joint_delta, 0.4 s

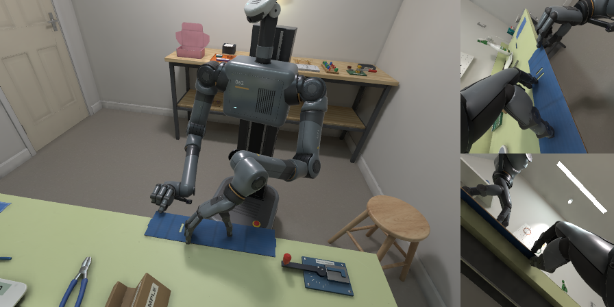R joints 3 14 -23 80 15 50 -13, 620 -156 6, 98 22 1, -4 16 99, 0, tips 17 34 124, 25 58 125, 6 44 75, -13 40 67. L joints 33 15 -26 97 32 -74 -31, 639 32 17, 32 11 -94, -41 91 -3, 96, tips 17 12 121, 29 -106 123, 6 -107 125, -18 -107 121. Torso joints 510. Base. Camera 1011 192 606, -77 -24 -59, -34 94 6

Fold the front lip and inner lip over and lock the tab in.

R500504500503494497495501t500499500i499493500m500500500r500500500 L496499501497503509497491t502496501i500501501m500500500 B500500500
